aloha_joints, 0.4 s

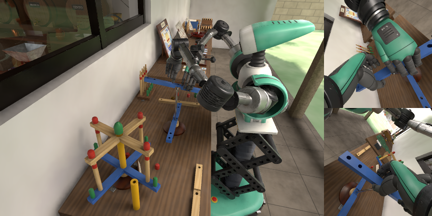R joints -41 137 65 125 132 -32 -38, 359 39 289, 22 19 -96, -15 98 16, 24, tips 16 28 124, 21 67 125, 4 67 125, -13 67 121, -28 64 109. L joints 122 43 -89 105 113 -70 -21, 448 46 336, 16 14 -98, -14 98 12, 48, tips 15 -15 124, 21 -78 125, 4 -79 125, -13 -79 122, -28 -81 109. Torso joints 248. Base. Camera 317 978 774, 17 -81 -56, -98 -22 2
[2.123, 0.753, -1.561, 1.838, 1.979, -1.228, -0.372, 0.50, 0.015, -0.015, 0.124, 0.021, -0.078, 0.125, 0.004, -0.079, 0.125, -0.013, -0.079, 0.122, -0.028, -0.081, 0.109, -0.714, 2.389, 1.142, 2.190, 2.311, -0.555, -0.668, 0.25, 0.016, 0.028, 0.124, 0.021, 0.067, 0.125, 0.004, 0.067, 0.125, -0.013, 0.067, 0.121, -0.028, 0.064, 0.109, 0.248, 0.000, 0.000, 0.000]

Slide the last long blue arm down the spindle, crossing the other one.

[2.091, 0.741, -1.600, 1.821, 1.977, -1.208, -0.425, 0.40, 0.015, -0.020, 0.124, 0.021, -0.073, 0.125, 0.004, -0.074, 0.125, -0.013, -0.074, 0.122, -0.028, -0.076, 0.109, -0.714, 2.391, 1.140, 2.191, 2.310, -0.553, -0.667, 0.10, 0.015, 0.053, 0.115, 0.020, 0.053, 0.121, 0.004, 0.061, 0.123, -0.012, 0.064, 0.120, -0.028, 0.064, 0.109, 0.248, 0.000, 0.000, 0.000]
